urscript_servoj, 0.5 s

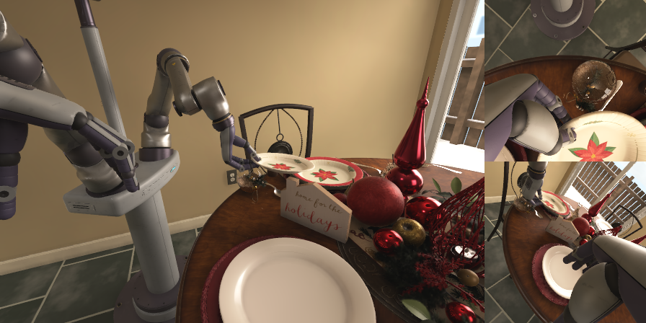R joints 40 27 37 22 100 -83, 397 -586 308, 0 0 -100, 71 71 0, 106, tips 16 -12 136, 28 115 137, 5 116 138, -18 116 134. L joints -49 59 76 -39 58 -91, 551 -118 154, 80 27 -54, 51 17 84, 0, tips 17 -44 136, 23 -58 138, 6 -57 137, -12 -55 134. Camera 661 -787 439, -20 90 -39, 98 20 -6
servoj([0.7040, 0.4741, 0.6475, 0.3818, 1.7407, -1.4520]) # right
rq_move(0) # right
set_thumb([0.016, -0.012, 0.136]) # right
set_index([0.028, 0.115, 0.137]) # right
set_middle([0.005, 0.116, 0.138]) # right
set_ring([-0.018, 0.116, 0.134]) # right
servoj([-0.8568, 1.0361, 1.3340, -0.6723, 1.0146, -1.5862]) # left
rq_move(255) # left
set_thumb([0.017, -0.044, 0.136]) # left
set_index([0.023, -0.058, 0.138]) # left
set_middle([0.006, -0.057, 0.137]) # left
set_ring([-0.012, -0.055, 0.134]) # left

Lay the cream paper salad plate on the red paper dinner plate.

servoj([0.7033, 0.4739, 0.6478, 0.3806, 1.7404, -1.4518]) # right
servoj([-0.6104, 0.9820, 1.3093, -0.6846, 0.9353, -1.9230]) # left
set_thumb([0.018, -0.054, 0.133]) # left
set_index([0.023, -0.053, 0.135]) # left
set_middle([0.005, -0.055, 0.136]) # left
set_ring([-0.012, -0.054, 0.133]) # left
